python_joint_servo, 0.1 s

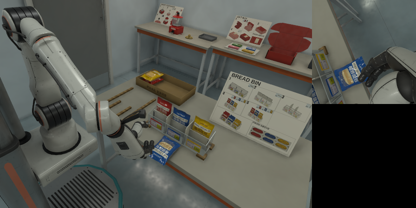R joints 93 -11 130 19 73 17, 240 -372 153, 88 23 -41, -26 -48 -84, 52, tips 21 30 177, 34 103 178, 9 103 178, -14 57 94, -30 55 85. Torso joints 387. Base. Camera -212 -718 723, 67 46 -59, 61 -79 7
arm.servo_j([1.631, -0.186, 2.270, 0.329, 1.273, 0.291])
arm.gripper.move(0.052)
arm.move_thumb(0.021, 0.030, 0.177)
arm.move_index(0.034, 0.103, 0.178)
arm.move_middle(0.009, 0.103, 0.178)
arm.move_ring(-0.014, 0.057, 0.094)
arm.move_little(-0.030, 0.055, 0.085)
torso.move(0.387)
base.move(0.000, 0.000, 0.000)

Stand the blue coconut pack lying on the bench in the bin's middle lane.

arm.servo_j([1.637, -0.112, 2.299, 0.364, 1.203, 0.410])
arm.move_thumb(0.021, 0.029, 0.177)
arm.move_ring(-0.014, 0.057, 0.093)
